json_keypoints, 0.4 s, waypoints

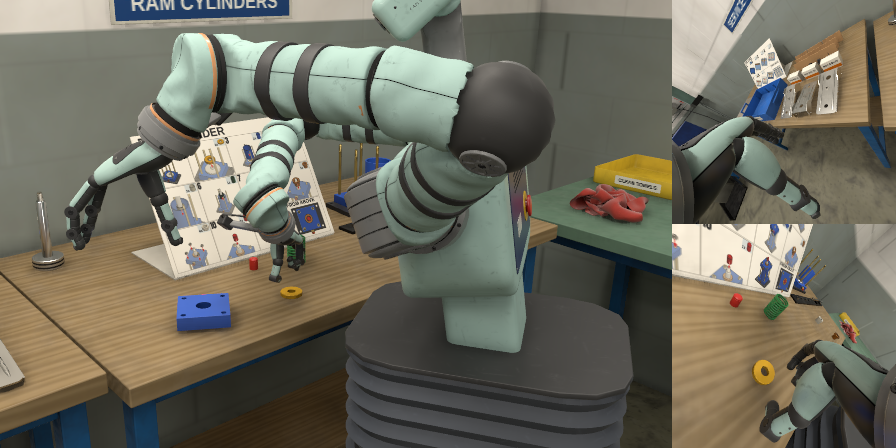R 353 -66 52, 0 0 -100, -18 -98 0, 32, tips 13 9 91, 13 70 92, 5 37 62. L 328 437 308, 0 0 -100, -94 -35 0, 81, tips 13 10 103, 18 -89 104, 3 -90 105. Base. Camera -110 1047 576, 30 -90 -33, -95 -32 1
{"right": {"points": [352.6, -65.8, 172.0, 357.8, -40.4, 52.0, 348.6, -91.4, 52.1], "thumb": [12.9, 8.9, 91.5], "index": [12.8, 69.8, 91.9], "middle": [5.2, 36.8, 62.2]}, "left": {"points": [328.2, 437.1, 427.9, 281.2, 419.6, 307.8, 375.5, 454.6, 308.0], "thumb": [12.7, 10.3, 103.3], "index": [17.8, -89.0, 104.3], "middle": [3.4, -89.5, 105.2]}, "base": [0.0, 0.0, 0.000]}

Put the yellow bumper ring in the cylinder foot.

{"right": {"points": [358.1, -98.8, 172.4, 362.1, -73.5, 52.3, 352.9, -124.7, 52.4], "thumb": [12.9, 8.6, 91.5], "index": [12.7, 70.2, 91.6], "middle": [5.2, 36.8, 62.4]}, "left": {"points": [327.9, 437.0, 428.0, 281.0, 419.8, 307.9, 375.4, 454.7, 308.1]}}
